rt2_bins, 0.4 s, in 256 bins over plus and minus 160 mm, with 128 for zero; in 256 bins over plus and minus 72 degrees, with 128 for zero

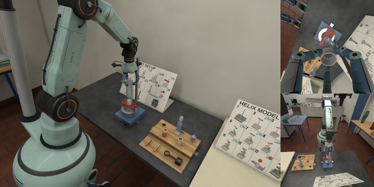R 418 45 1005, 4 1 -100, 100 9 4, 34, tips 0 -22 144, 24 14 146, -22 12 145. Base. Camera -209 -571 1551, 63 52 -58, 67 -74 5

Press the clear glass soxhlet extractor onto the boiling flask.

0 127 127 140 129 123 128 187 128 103 140 160 147 150 98 145 149 128 128 128
